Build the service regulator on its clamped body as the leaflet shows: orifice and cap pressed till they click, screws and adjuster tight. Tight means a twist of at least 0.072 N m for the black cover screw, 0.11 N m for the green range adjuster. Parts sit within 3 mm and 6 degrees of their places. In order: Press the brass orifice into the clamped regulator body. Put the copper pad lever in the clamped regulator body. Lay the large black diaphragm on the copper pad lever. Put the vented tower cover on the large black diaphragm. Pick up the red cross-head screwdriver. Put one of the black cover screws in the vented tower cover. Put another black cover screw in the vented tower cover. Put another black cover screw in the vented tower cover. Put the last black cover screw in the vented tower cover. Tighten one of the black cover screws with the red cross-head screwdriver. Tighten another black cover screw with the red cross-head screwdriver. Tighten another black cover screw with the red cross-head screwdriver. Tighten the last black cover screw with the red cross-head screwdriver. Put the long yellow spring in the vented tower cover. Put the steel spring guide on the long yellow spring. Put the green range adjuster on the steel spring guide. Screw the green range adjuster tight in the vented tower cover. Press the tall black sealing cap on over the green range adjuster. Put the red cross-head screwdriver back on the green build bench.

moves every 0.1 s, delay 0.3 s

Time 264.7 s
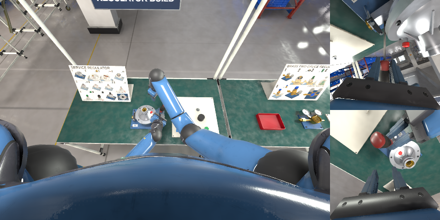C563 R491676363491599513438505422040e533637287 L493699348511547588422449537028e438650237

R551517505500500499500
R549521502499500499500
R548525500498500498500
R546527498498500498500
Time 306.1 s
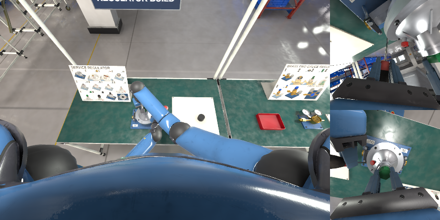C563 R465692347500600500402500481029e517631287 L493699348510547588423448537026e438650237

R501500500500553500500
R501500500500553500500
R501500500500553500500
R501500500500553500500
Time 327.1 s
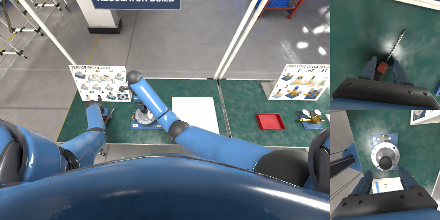C563 R465673347500600500493500600072e516630288 L386734353501599513600500495046e423640284

hold
hold
L499500500
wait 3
L501490499
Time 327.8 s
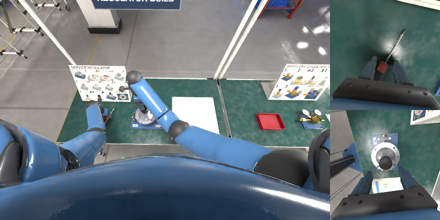C563 R465673347500600500493500600072e516630288 L386734353501599513600500495046e423640285

L501479499
L501470500
L501467500
L501472500
L500482500
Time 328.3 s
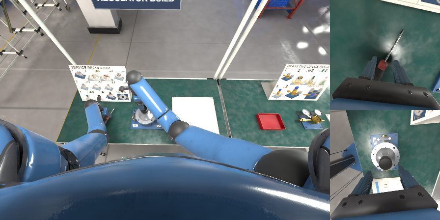C563 R465673347500600500493500600072e516630287 L386728352500599513600500495046e426642280

L500491500
hold
hold
hold
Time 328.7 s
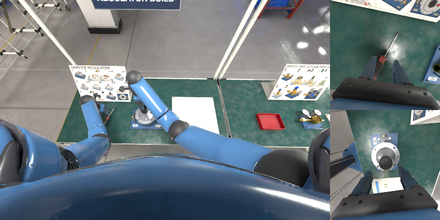C563 R465673347500600500493500600072e516630288 L386717352500599513600500495046e427643278

hold
hold
hold
hold
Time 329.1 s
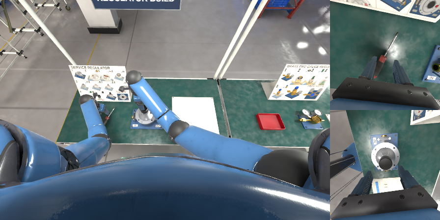C563 R465673347500600500493500600072e516630288 L386717352501599513600500495046e427643278

hold
hold
hold
hold
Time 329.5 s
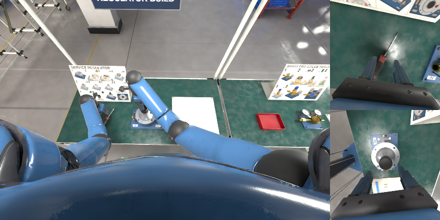C563 R465673347500600500493500600072e516630288 L386717352501599513600500495046e427643278

done
